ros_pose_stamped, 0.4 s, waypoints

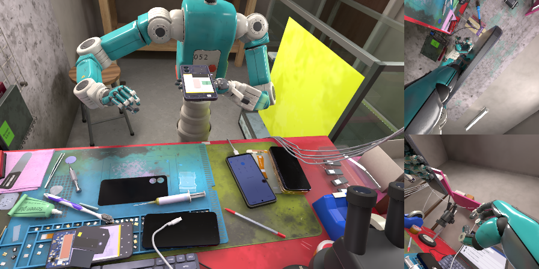R 379 -213 927, 59 73 -34, 31 17 93, 7, tips 11 18 72, 12 41 72, 4 29 48, -7 26 43, -14 26 39. L 331 -67 1001, -1 -47 88, 0 88 47, 20, tips 35 -69 49, 18 -96 63, 2 -101 67, -12 -96 64, -26 -82 55. Camera 834 -178 1273, -71 19 -68, 16 98 10
right_pose: {position: {x: 0.3789, y: -0.2129, z: 0.9274}, orientation: {x: 0.323, y: 0.751, z: 0.555, w: 0.154}}
right_gripper: {position: 0.0068}
right_thumb: {thumb_x: 0.0109, thumb_y: 0.0184, thumb_z: 0.0717}
right_index: {index_x: 0.0116, index_y: 0.0411, index_z: 0.0719}
right_middle: {middle_x: 0.0043, middle_y: 0.0290, middle_z: 0.0485}
right_ring: {ring_x: -0.0066, ring_y: 0.0264, ring_z: 0.0432}
right_little: {little_x: -0.0138, little_y: 0.0260, little_z: 0.0392}
left_pose: {position: {x: 0.3305, y: -0.0665, z: 1.0013}, orientation: {x: 0.243, y: -0.002, z: -0.002, w: 0.970}}
left_gripper: {position: 0.0199}
left_thumb: {thumb_x: 0.0354, thumb_y: -0.0687, thumb_z: 0.0492}
left_index: {index_x: 0.0176, index_y: -0.0958, index_z: 0.0628}
left_middle: {middle_x: 0.0025, middle_y: -0.1011, middle_z: 0.0670}
left_ring: {ring_x: -0.0116, ring_y: -0.0956, ring_z: 0.0642}
left_little: {little_x: -0.0263, little_y: -0.0816, little_z: 0.0548}

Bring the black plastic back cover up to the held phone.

right_pose: {position: {x: 0.3875, y: -0.2228, z: 0.9071}, orientation: {x: 0.446, y: 0.744, z: 0.461, w: 0.186}}
right_gripper: {position: 0.0081}
right_thumb: {thumb_x: 0.0109, thumb_y: 0.0189, thumb_z: 0.0718}
right_index: {index_x: 0.0113, index_y: 0.0439, index_z: 0.0733}
right_middle: {middle_x: 0.0043, middle_y: 0.0291, middle_z: 0.0495}
right_ring: {ring_x: -0.0066, ring_y: 0.0264, ring_z: 0.0430}
right_little: {little_x: -0.0133, little_y: 0.0260, little_z: 0.0393}
left_pose: {position: {x: 0.3303, y: -0.0669, z: 1.0020}, orientation: {x: 0.243, y: -0.002, z: -0.002, w: 0.970}}
left_gripper: {position: 0.0203}
left_thumb: {thumb_x: 0.0364, thumb_y: -0.0687, thumb_z: 0.0492}
left_index: {index_x: 0.0179, index_y: -0.0961, index_z: 0.0630}
left_middle: {middle_x: 0.0025, middle_y: -0.1009, middle_z: 0.0676}
left_ring: {ring_x: -0.0117, ring_y: -0.0954, ring_z: 0.0647}
left_little: {little_x: -0.0261, little_y: -0.0808, little_z: 0.0559}
